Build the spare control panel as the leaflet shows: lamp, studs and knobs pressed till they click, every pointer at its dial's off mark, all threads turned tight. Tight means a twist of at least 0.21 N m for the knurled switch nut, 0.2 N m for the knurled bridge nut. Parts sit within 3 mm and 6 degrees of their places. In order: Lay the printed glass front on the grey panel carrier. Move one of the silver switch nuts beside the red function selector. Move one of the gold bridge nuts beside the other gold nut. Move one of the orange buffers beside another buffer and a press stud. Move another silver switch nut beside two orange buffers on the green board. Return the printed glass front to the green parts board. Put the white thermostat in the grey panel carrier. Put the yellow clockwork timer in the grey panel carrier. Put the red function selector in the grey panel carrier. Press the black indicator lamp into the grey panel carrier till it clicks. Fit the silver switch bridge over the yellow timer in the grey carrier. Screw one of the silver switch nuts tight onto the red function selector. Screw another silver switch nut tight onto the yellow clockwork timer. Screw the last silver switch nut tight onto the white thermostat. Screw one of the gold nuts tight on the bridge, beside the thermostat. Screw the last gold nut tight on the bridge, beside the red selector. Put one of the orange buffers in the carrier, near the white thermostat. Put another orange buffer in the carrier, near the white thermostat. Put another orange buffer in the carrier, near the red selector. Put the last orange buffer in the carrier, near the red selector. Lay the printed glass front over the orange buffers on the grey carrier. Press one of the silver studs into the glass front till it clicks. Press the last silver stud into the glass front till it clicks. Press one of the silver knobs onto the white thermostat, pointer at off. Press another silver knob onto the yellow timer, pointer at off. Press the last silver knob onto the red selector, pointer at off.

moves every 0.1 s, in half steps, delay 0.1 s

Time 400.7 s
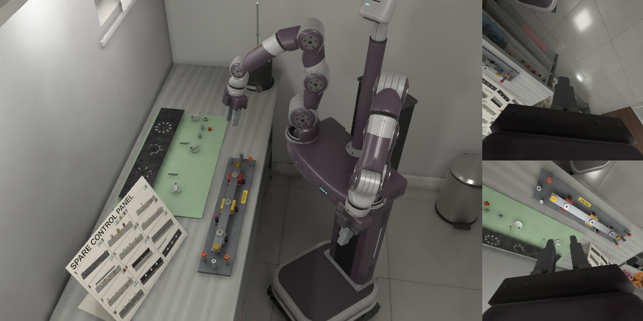C544 R486794615482598490546500411030e557703611 L564795468481598490547500412000e598701528

B479499456
B486499471
B493499485
B500497490
B507491483
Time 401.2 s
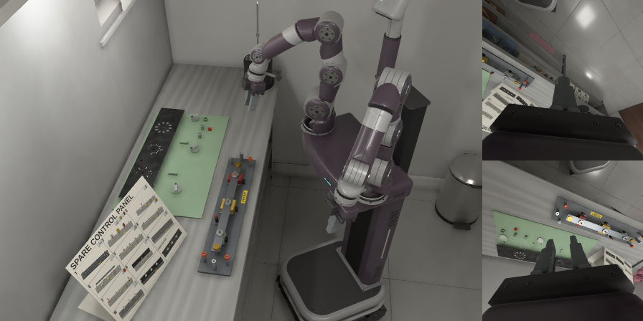C544 R499794631480598492535500406030e567703618 L558795476480598493536500407000e599701531

B513483468
B518475453
B522469441
B525464432
B527461427
